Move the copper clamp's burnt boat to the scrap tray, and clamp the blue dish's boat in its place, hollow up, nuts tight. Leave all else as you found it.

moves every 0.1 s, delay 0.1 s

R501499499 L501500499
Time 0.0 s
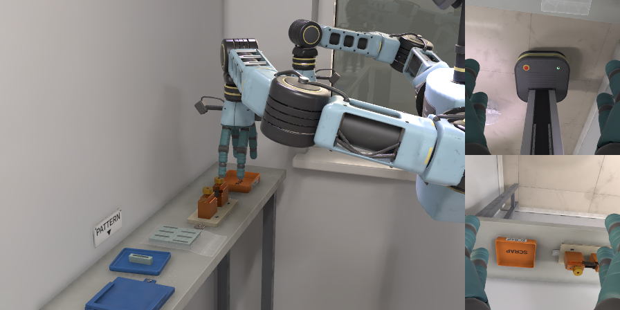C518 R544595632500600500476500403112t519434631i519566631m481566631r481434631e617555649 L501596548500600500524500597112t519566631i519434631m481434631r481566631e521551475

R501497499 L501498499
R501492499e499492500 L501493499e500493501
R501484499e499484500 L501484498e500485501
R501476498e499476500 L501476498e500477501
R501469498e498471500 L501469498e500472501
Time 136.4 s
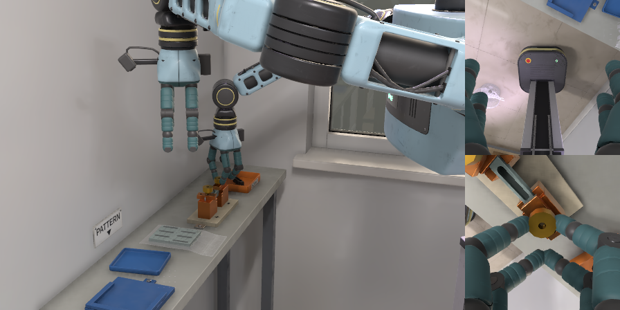C518 R494631623500600500458500591017t518483630i519516631m481506627r481497626e562539616 L476562483500600500493500600112t519566631i519434631m481434631r481566631e518517419

R503497496500515500500
hold
hold
hold
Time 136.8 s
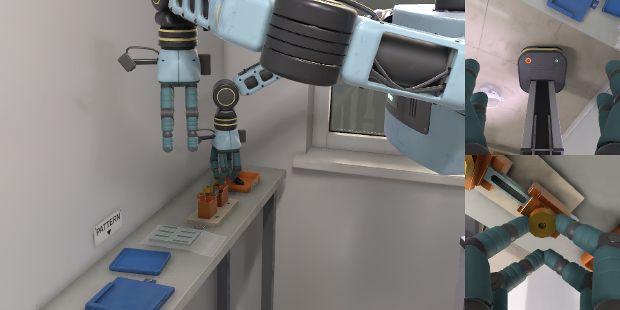C518 R495631622500600500469500595017t518483630i519516631m481506627r481497626e562539617 L476562483500600500493500600112t519566631i519434631m481434631r481566631e518517419

hold
R502498498
hold
Rt501527486i499456468
Ri499456468
R502498499500500500500t501524489i499461474m500474482r500525482
Rt501510496i499482492m500488494r500511494
Rt500499500i500501500m500501500r500499500
Rt500497500i500503500m500504500r500496500
Rt500496500i500504500m500506500r500494500
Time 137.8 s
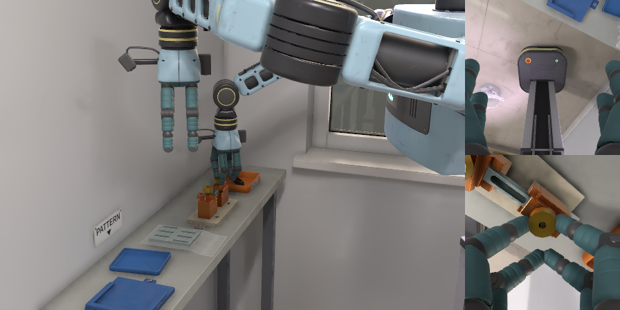C518 R495631622500600500470500595022t518481630i519520631m481509627r481494627e562539617 L476562483500600500493500600112t519566631i519434631m481434631r481566631e518517419

R501499499t500492500i500506499m500512501r500486502
Rt501495501i500506500m500513503r500484504
Ri500503500m500511503r500487503
Rm500507502r500491502
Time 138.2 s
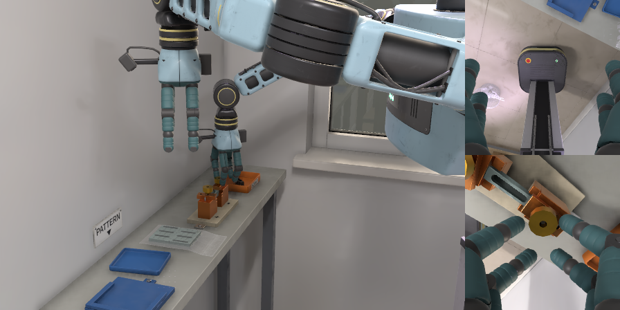C518 R495631622500600500470500595034t518475631i519525631m481521630r481480630e562539616 L476562483500600500493500600112t519566631i519434631m481434631r481566631e518517419

R501494499
R501488499m500502501
R501480498
R500474497500501500500
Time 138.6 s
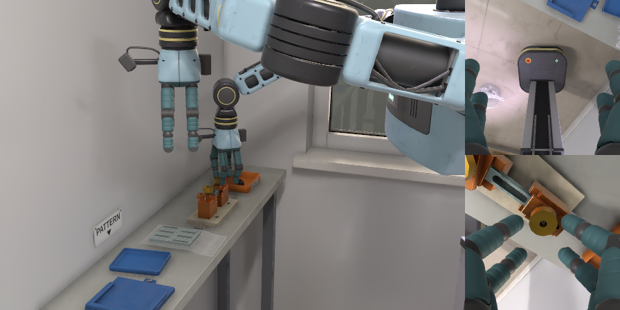C518 R495628622500600500470500595034t519475631i519525631m481525631r481475631e563538617 L476562483500600500493500600112t519566631i519434631m481434631r481566631e518517419

R495476487500507500500
R488483476500515500500
R483492466500521500500
R480499463500523500500
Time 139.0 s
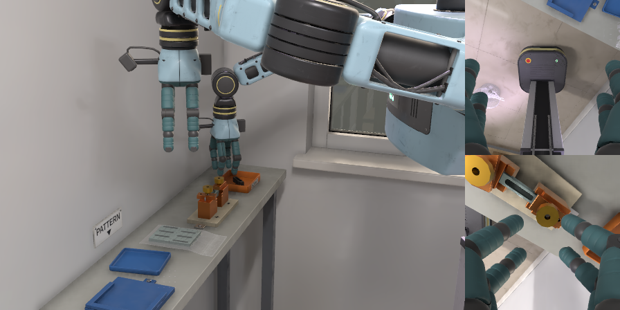C518 R492622618500600500478500598034t519475631i519525631m481525631r481475631e563538617 L476562483500600500493500600112t519566631i519434631m481434631r481566631e518517419

R481503463500522500500
R482504467500520500500
R485503472500517500500
R488503476500514501500
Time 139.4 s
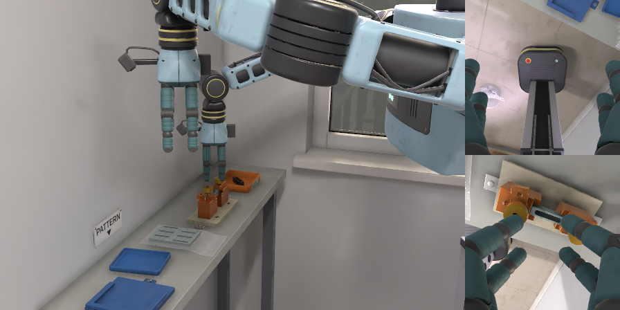C518 R486623607501600500502500600034t519475631i519525631m481525631r481475631e557542615 L476562483500600500493500600112t519566631i519434631m481434631r481566631e518517419

R492502483500510501500
hold
hold
hold
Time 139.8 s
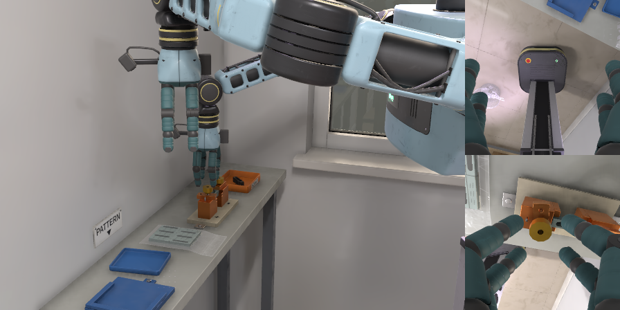C518 R483624602500600500513500599034t519475631i519525631m481525631r481475631e555544614 L476562483500600500493500600112t519566631i519434631m481434631r481566631e518517419

hold
R502507499500502500500t500502500i500498500m500498500r500502501
R502516499500503500500t500505499i500492498m500492498r500507499
R502522498t500501500i500498500m500498500r500502500
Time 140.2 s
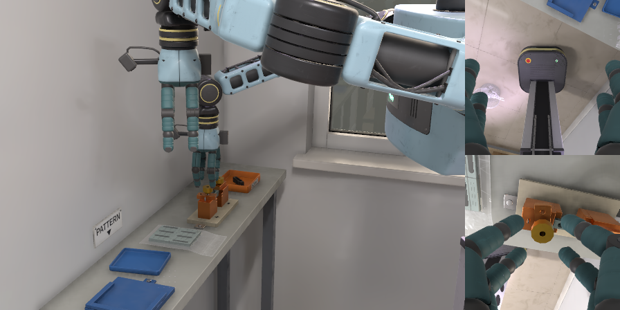C518 R483626602500600500515500599029t519477631i519523631m481523631r481477631e554545614 L476562483500600500493500600112t519566631i519434631m481434631r481566631e518517419

R502522499500502500500
R501518499
R502515499t500504500i500496500m500496500r500504500
R501510499
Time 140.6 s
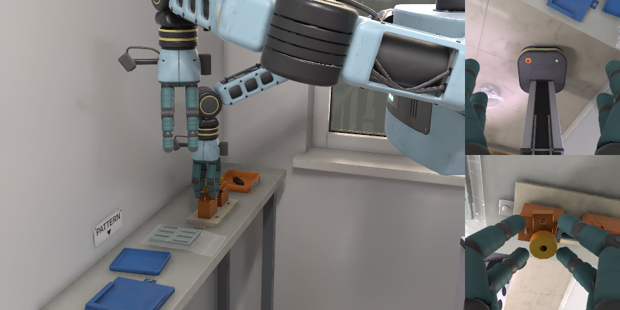C518 R483633602500600500516500599027t519478631i519522631m481521631r481478631e553548613 L476562483500600500493500600112t519566631i519434631m481434631r481566631e518517419

Rt500504500m500495500
R501502499t500504500i500496500m500496500r500504500
Rt500504500i500496500m500496500
Rt500504500i500501500m500501500r500503500
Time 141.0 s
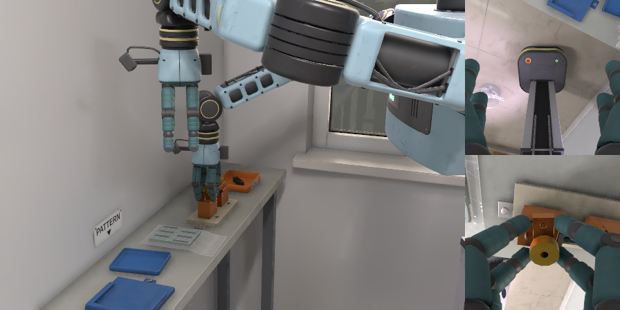C518 R483634602500600500516500599018t519483631i519518631m481518631r481483631e553548612 L476562483500600500493500600112t519566631i519434631m481434631r481566631e518517419

Rt500505498i500489496m500489496r500509497
Rt500512495i500478490m500477490r500521491
Rt500518491i500469484m500468483r500529485
R501499499500499500500i500471485m500470484r500528485
R501495498500498500500
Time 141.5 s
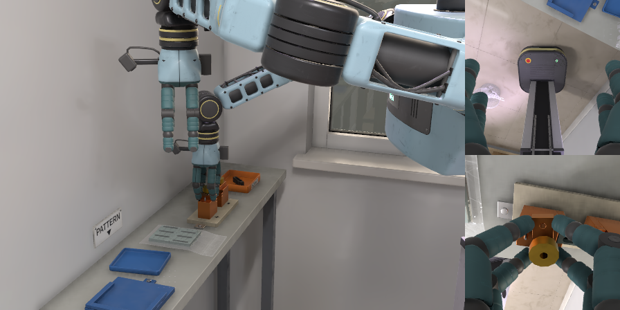C518 R483634602500600500516500599014t519486629i519516630m481515631r481485630e553548612 L476562483500600500493500600112t519566631i519434631m481434631r481566631e518517419

R501493498500492500500
R501492498500481500500
R502493498500470500500
R502494498500462500500
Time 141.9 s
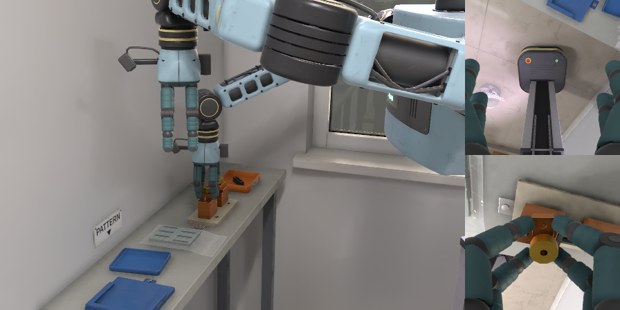C518 R483633602501600500500500600014t519486629i519516630m481515631r481485630e553548613 L476562483500600500493500600112t519566631i519434631m481434631r481566631e518517419

R502493498500461501500
R502492498500465501500
R502494498500463501500
R502497498500454500500
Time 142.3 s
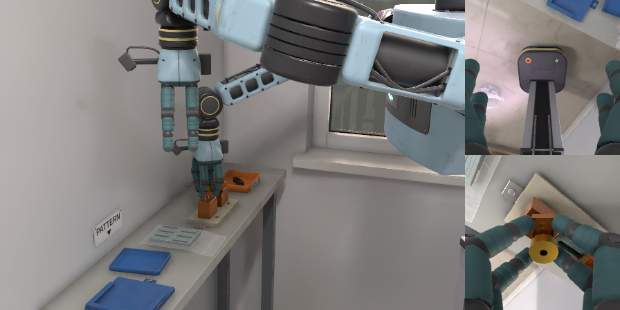C518 R483631602500600500455500589014t519486629i519516630m481515631r481486630e554547613 L476562483500600500493500600112t519566631i519434631m481434631r481566631e518517419

R502498498500444500500
R503499498500438500500
R503499498500445500500
R503499499500460500500
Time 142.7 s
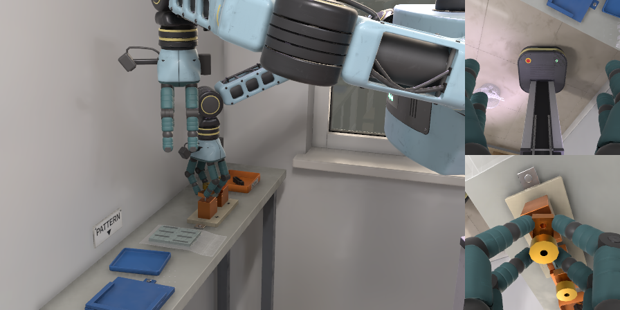C518 R483631601500600500415500552014t519486629i519516630m481515631r481486630e554547613 L476562483500600500493500600112t519566631i519434631m481434631r481566631e518517419

R502500499500477500500
R502502499e496499499
R502504499
R502505499
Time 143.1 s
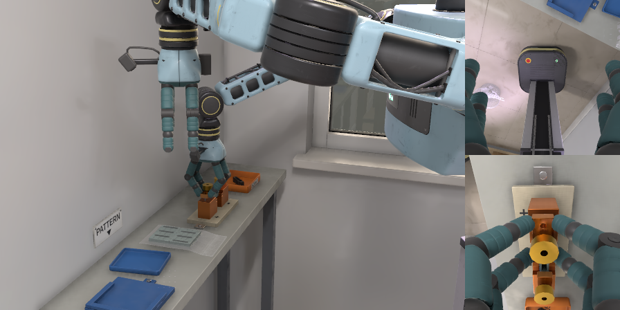C518 R484632602500600500406500534014t519486629i519516630m481515631r481486630e554547613 L476562483500600500493500600112t519566631i519434631m481434631r481566631e518517419

R502505499t500508497i500485494m500484493r500515494
R502504499t500499500i500499500m500501500r500501500
Rt500498500i500502500m500502500r500498500
Rt500496500i500504500m500504500r500496500
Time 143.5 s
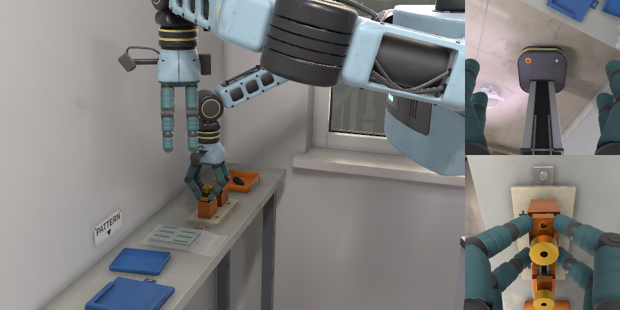C518 R484634601500600500406500534018t519484630i519518631m481518631r481484630e553547613 L476562483500600500493500600112t519566631i519434631m481434631r481566631e518517419

R501500499t500493501i500506500m500507500r500492500
Rt500493501i500507500m500507500r500492500
Rt500495501i500505500m500505500
R501499499t500497501m500502500r500497501
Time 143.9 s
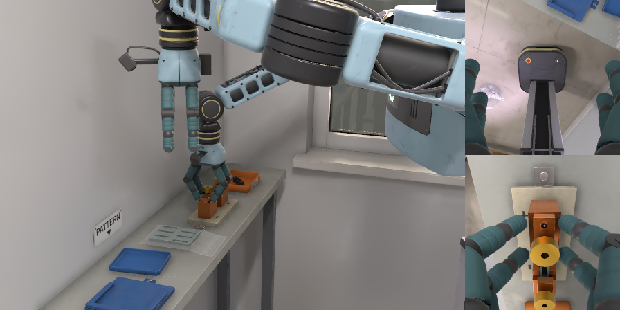C518 R484634601500600500406500534031t519477630i519524631m481525631r481476630e553547613 L476562483500600500493500600112t519566631i519434631m481434631r481566631e518517419

R501498499
R501493502500496500500
R501488506501489500500
R500487510501470500500
R498489512500450500500
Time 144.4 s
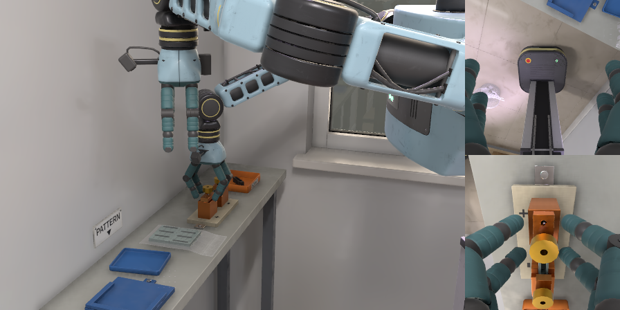C518 R484631603500600500403500523034t519475631i519525631m481525631r481475631e554546613 L476562483500600500493500600112t519566631i519434631m481434631r481566631e518517419

R494493509500433500500
R491495503500424500500
R490497497500421500500
R491498493500420500500
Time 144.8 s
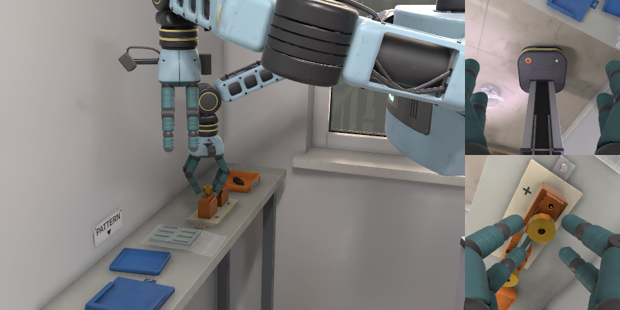C518 R482630605500600500409500459034t519475631i519525631m481525631r481475631e552547613 L476562483500600500493500600112t519566631i519434631m481434631r481566631e518517419

R493499490500419500500
R496499488500419501500
R498499488500419501500
R501499487500419501500e495500498
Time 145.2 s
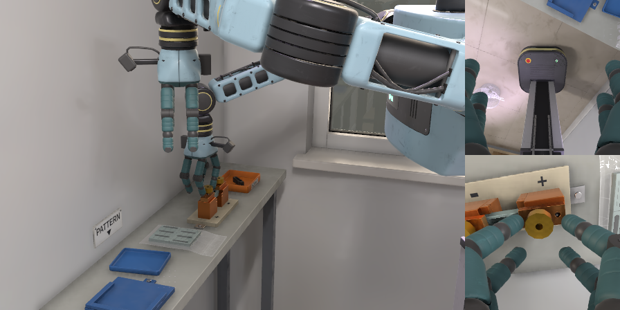C518 R479630603500600500473500404034t519475631i519525631m481525631r481475631e551548612 L476562483500600500493500600112t519566631i519434631m481434631r481566631e518517419

R503499487500419500500e498498499
R506498488500419500500e498496500
R508498489500420500500
R511498492500420500500t500506500i500495500m500494500r500506500
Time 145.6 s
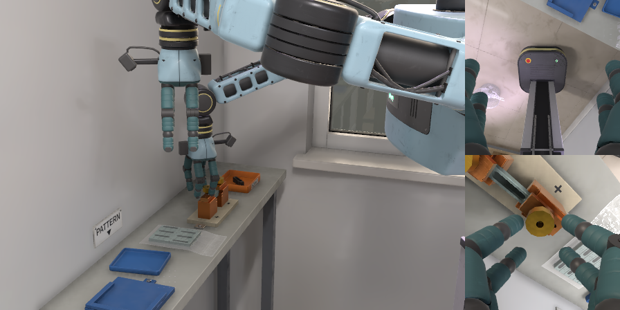C518 R480630599500600500566500425034t519475631i519525631m481525631r481475631e551547612 L476562483500600500493500600112t519566631i519434631m481434631r481566631e518517419

R513499494500420500500t500510500i500489500m500489500
R513499497500423500500t500506500m500495500r500506500
R510499498500444500500t500501500i500495500m500495500r500506500
R506499499500467500500t500505498i500495498m500495498r500506498
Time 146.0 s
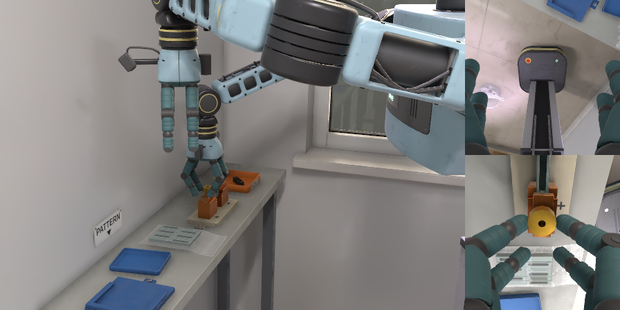C518 R483630597500600500600500497021t519481632i519518632m481518631r481482631e553546613 L476562483500600500493500600112t519566631i519434631m481434631r481566631e518517419

Rt500514495i500483493m500483493r500516493
Rt500521491i500472486m500474487r500525487
Rt500523490i500469483m500475486r500525486
Ri500468483m500482490r500518490
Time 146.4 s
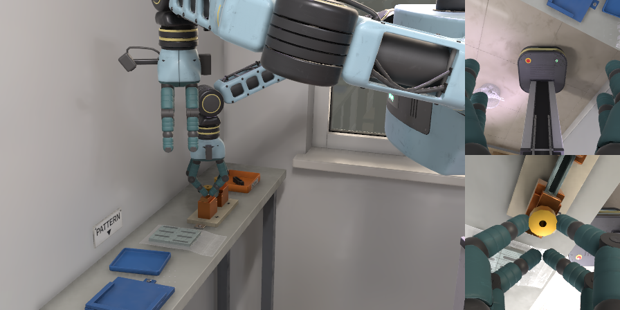C518 R484630597501600500600499509019t519483631i519518631m481505626r481494627e553545613 L476562483500600500493500600112t519566631i519434631m481434631r481566631e518517419

R500499499500513501500
R496500500500537501500
R492500501501559501500
R490500503501573500500
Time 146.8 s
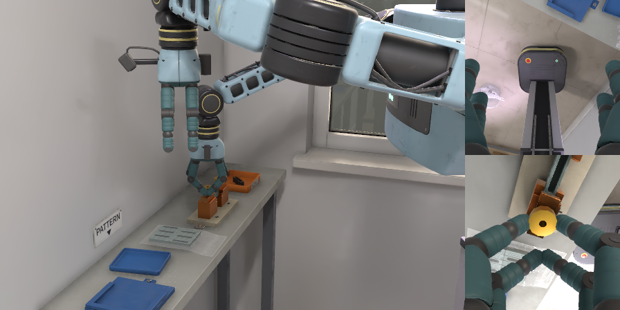C518 R482630597500600500598500479018t519483631i519517631m481504627r481494627e552546613 L476562483500600500493500600112t519566631i519434631m481434631r481566631e518517419

R490500506500578500500
R492500508500580500500
R494500510500581500500e494502497
R497500511500581500500
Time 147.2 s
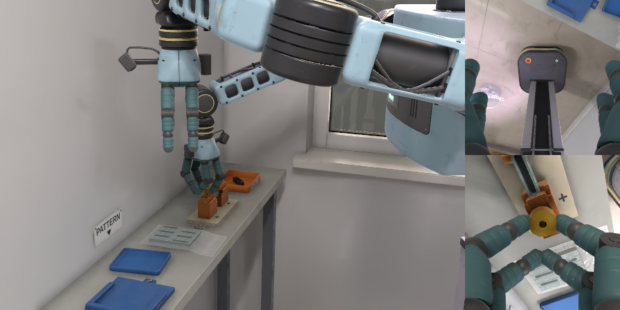C518 R479630600500600500548500412018t519483631i519517631m481504627r481494627e550548612 L476562483500600500493500600112t519566631i519434631m481434631r481566631e518517419

R499500512500581500500
R502500512500581500500
R505500511500581500500
R508500510501580500500
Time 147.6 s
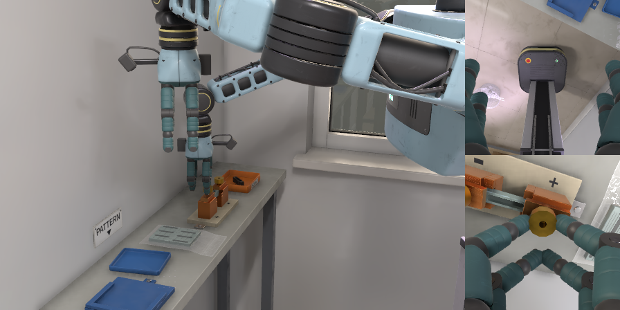C518 R479630604500600500463500407018t519483631i519517631m481504627r481494627e551548612 L476562483500600500493500600112t519566631i519434631m481434631r481566631e518517419

R510499508501580500500
R512499506501580500500
R513499504500581500500
R514499501500581500500
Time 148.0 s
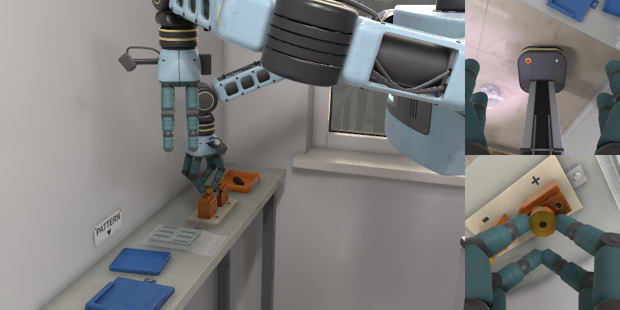C518 R482630607500600500405500469018t518483631i519517631m481504627r481494627e553547613 L476562483500600500493500600112t519566631i519434631m481434631r481566631e518517419

R514499498500581500500
R513499495500580500500
R512499493500580500500
R511499491500580500500e503495502
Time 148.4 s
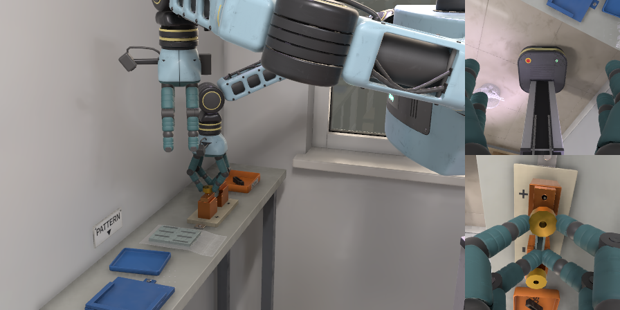C518 R486630606500600500416500554018t518483631i519517631m481504627r481494627e556545614 L476562483500600500493500600112t519566631i519434631m481434631r481566631e518517419

R509499489500581500500e501496501
R506499487500581500500e501495501
R504499486500581500500e500499500
R501499486500581500500
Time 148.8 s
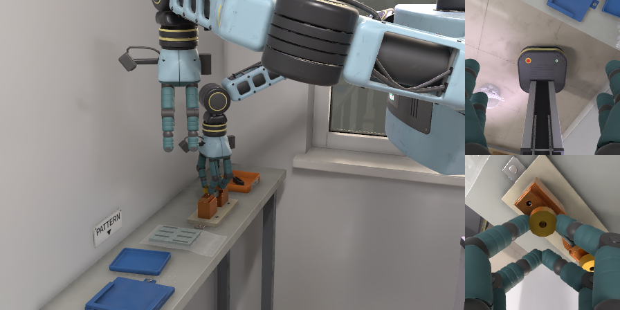C518 R488630603500600500477500597018t518483631i519517631m481504627r481494627e557543615 L476562483500600500493500600112t519566631i519434631m481434631r481566631e518517419

R498499487500581500500
R495499487500581500500
R494499490500570500500t500511496i500483493m500491495r500509495
R495498493500551500500t500499500i500499500m500501500r500501500
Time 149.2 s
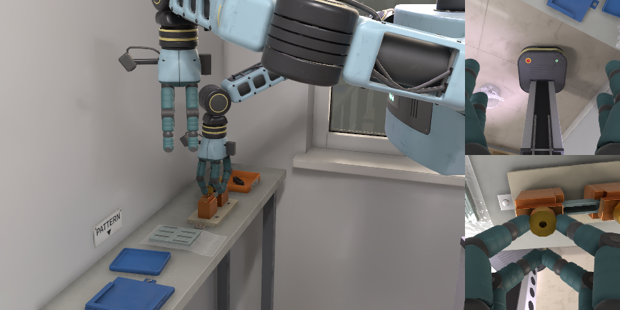C518 R487630599500600500560500580018t518483631i519518631m481504627r481494627e556545614 L476562483500600500493500600112t519566631i519434631m481434631r481566631e518517419

R499498497500517500500t500498500i500502500m500502500r500498500
R504499502500478500500t500496500i500504500m500504500r500496500
R507499506500446500500t500493500i500506500m500510502r500490502
R508499509500428501500i500506500m500513503r500488503
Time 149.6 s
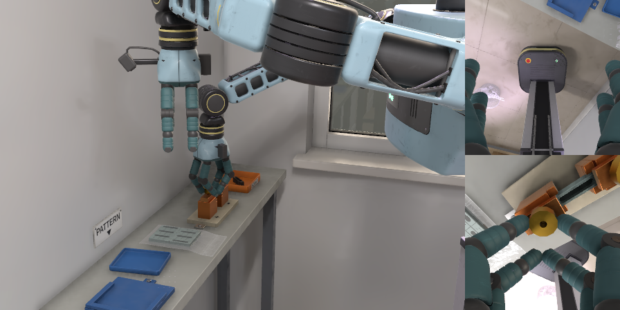C518 R487630599500600500565500576027t518478631i519522631m481510627r481489628e556545614 L476562483500600500493500600112t519566631i519434631m481434631r481566631e518517419

R506499511500421500500t500498500i500502500m500512503r500489503
R503499512500419500500m500509502r500492502
R500499512500418500500r500495501
R497499512500418500500m500504501
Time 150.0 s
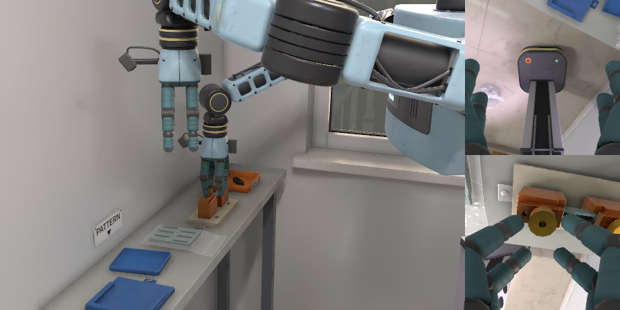C518 R488630602500600500495500600032t518476631i519525631m481521630r481479630e557544615 L476562483500600500493500600112t519566631i519434631m481434631r481566631e518517419

R495499511500418500500r500498501
R492499509500418500500e492502497
R491499507500418500500r500499500
R489499504500418501500
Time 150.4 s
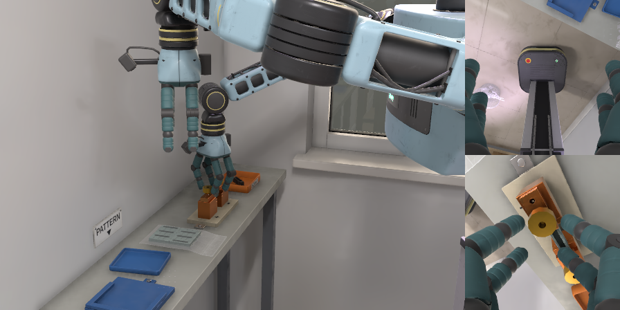C518 R486630606501600500419501559032t518476631i519525631m481524631r481476631e556544614 L476562483500600500493500600112t519566631i519434631m481434631r481566631e518517419

R488499501500418500500
R488499498500418500500
R489499495500418500500
R490499492500418500500
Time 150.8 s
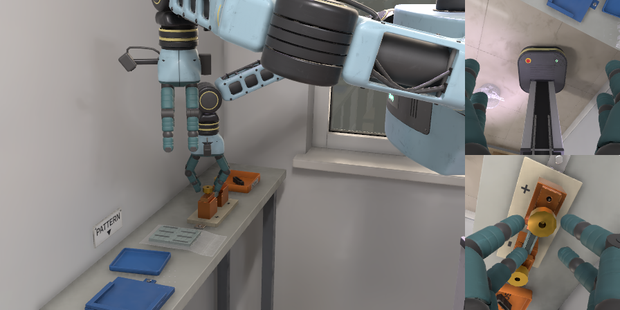C518 R482630607501600500404501474032t518476631i519525631m481524631r481476631e553546613 L476562483500600500493500600112t519566631i519434631m481434631r481566631e518517419

R492499490500418501500
R494499488500418501500
R496499487500418501500
R499499486500418500500
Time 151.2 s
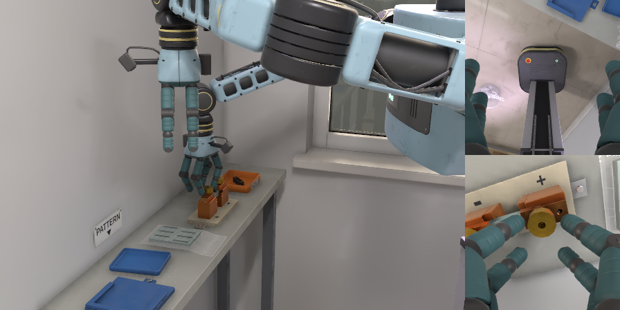C518 R479630604500600500460500408032t518476631i519525631m481524631r481476631e551548612 L476562483500600500493500600112t519566631i519434631m481434631r481566631e518517419

R502499486500418500500e497498499
R505499487500418500500
R507498488500419501500
R510499490500419500500
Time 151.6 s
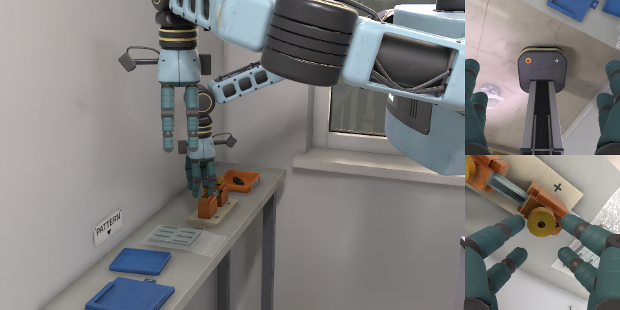C518 R479630600500600500547500412032t518476631i519525631m481524631r481476631e550547612 L476562483500600500493500600112t519566631i519434631m481434631r481566631e518517419

R512499492500419500500t500505500i500494500m500495500r500509500
R514499495500418500500
R512499496500431500500t500505500i500494500m500495500r500505500
R508499498500455500500t500505500i500494500m500495500r500504500
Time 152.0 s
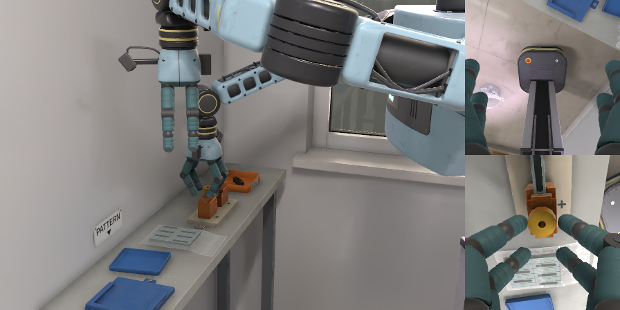C518 R483630597500600500599500490023t518480631i519519631m481520631r481483631e553546613 L476562483500600500493500600112t519566631i519434631m481434631r481566631e518517419

Rt501500500m500495500
Rt500504499i500493498m500495499r500505499
Rt500512495i500481492m500485493r500516493
Rt500520491i500471485m500475487r500525486
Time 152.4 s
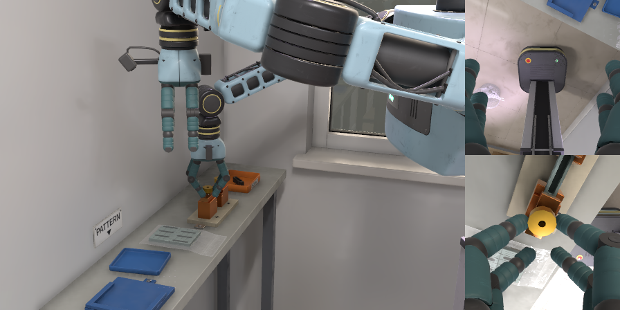C518 R484630597500600500600500509021t519481631i519518632m481514630r481487630e553546613 L476562483500600500493500600112t519566631i519434631m481434631r481566631e518517419

R500499499500504501500t500521490i500468482m500476486r500524485
R497499499500524501500t500521491i500468482m500481489r500519489
R493498500500548501500
R490498502500567500500
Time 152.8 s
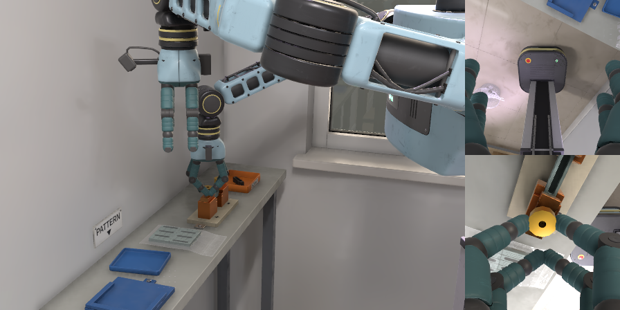C518 R483630597500600500600500497018t519483630i519517631m481506627r481496626e553546613 L476562483500600500493500600112t519566631i519434631m481434631r481566631e518517419

R490499504500576500500
R491499507501579500500e490504495
R493499509501580500500e492502496
R495499510501581500500e494501497
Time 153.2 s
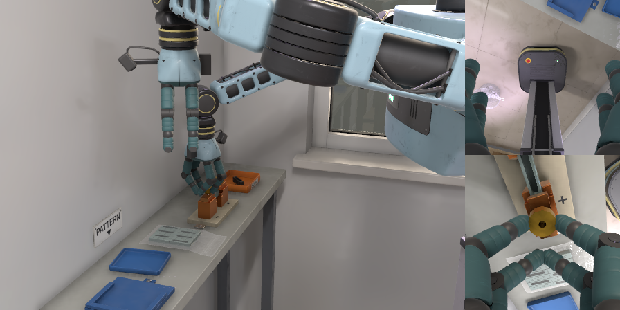C518 R480630599500600500567500426018t519483630i519517631m481506627r481496627e551547612 L476562483500600500493500600112t519566631i519434631m481434631r481566631e518517419

R498499511500581500500
R500499512500581500500
R503499512500581500500
R506499511500580500500
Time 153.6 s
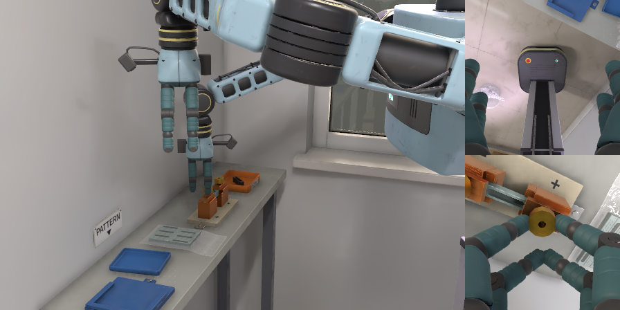C518 R479630603500600500485500401018t519483630i519517631m481506627r481496627e550548612 L476562483500600500493500600112t519566631i519434631m481434631r481566631e518517419

R508498510501580500500
R511498508501580500500
R512498506501581500500
R514499503500581500500
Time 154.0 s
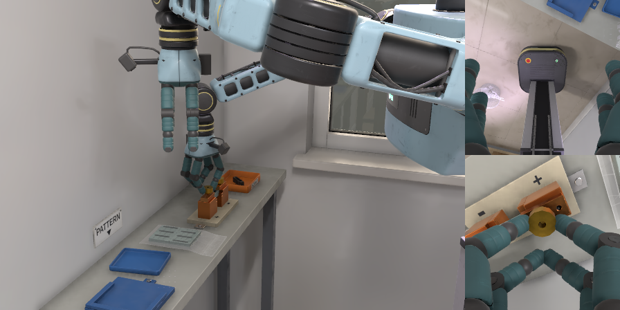C518 R481630606500600500409500458018t519483630i519517631m481506627r481496627e553547613 L476562483500600500493500600112t519566631i519434631m481434631r481566631e518517419

R514499500500581500500
R514499497500581500500
R513499494500580500500
R512499492500580500500
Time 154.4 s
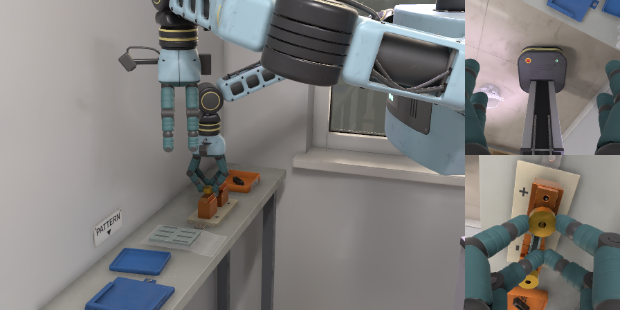C518 R485630606500600500410500544018t519483630i519517631m481506627r481496627e556545614 L476562483500600500493500600112t519566631i519434631m481434631r481566631e518517419

R510499490500580500500e503494502
R508499488500581500500
R506499487500581500500
R503499486499581500500
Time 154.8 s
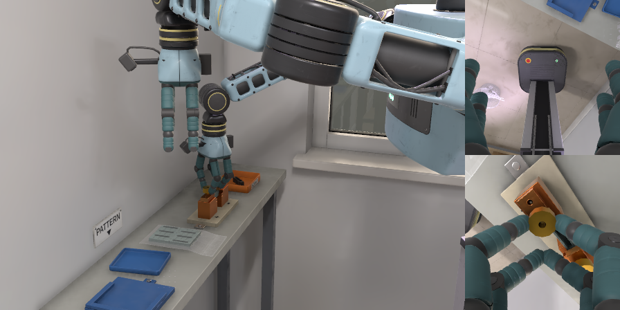C518 R488630603500600500476500597018t519483630i519517631m481506627r481496627e557543615 L476562483500600500493500600112t519566631i519434631m481434631r481566631e518517419

R500499486499581500500
R497499486500581500500
R495499488500577500500t500516494i501475488m500486492r500514492
R495499491500561500500t500505499i500491497m500495498r500505498
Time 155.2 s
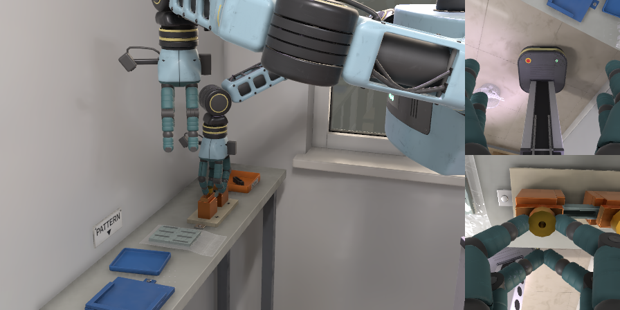C518 R488630600500600500550500586018t519483630i519517631m481506627r481496627e556545614 L476562483500600500493500600112t519566631i519434631m481434631r481566631e518517419

R497499495500537501500t500499500i500501500m500501500r500499500
R501499499500497500500t500497500i500503500m500503500r500497500
R505499504500461500500t500495500i500504500m500504500r500495500
R507499508500435500500t500493500i500505500m500511502r500487502
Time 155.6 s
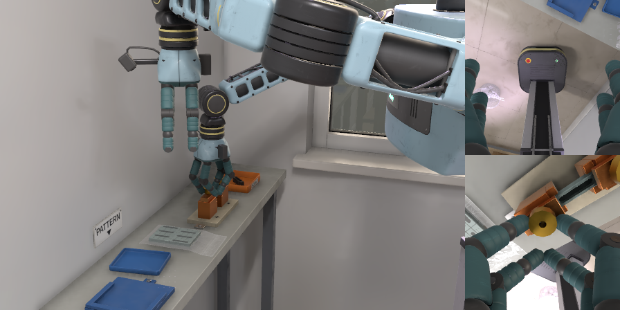C518 R486630598500600500576500565024t519480631i519520631m481509627r481493627e556545614 L476562483500600500493500600112t519566631i519434631m481434631r481566631e518517419

R507499511500423500500t500497500i500505499m500512503r500486503
R505499512500420500500i500502500m500511503r500488503
R502498512500419500500r500492502
R498498512500418500500m500504501
